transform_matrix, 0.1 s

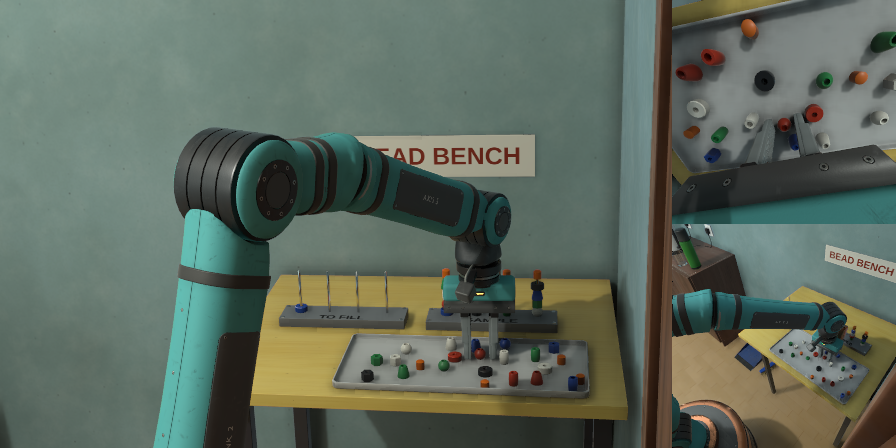R 547 -498 18, 0 0 -100, 26 96 0, 28. Camera -1025 -99 757, 95 -11 -30, -13 -99 -5
matrix: -0.965 0.263 0.000 0.547 0.263 0.965 -0.002 -0.498 -0.001 -0.002 -1.000 0.018; gripper: 0.028

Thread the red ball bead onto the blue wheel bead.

matrix: -0.965 0.263 0.001 0.547 0.263 0.965 -0.003 -0.498 -0.002 -0.002 -1.000 0.018; gripper: 0.023
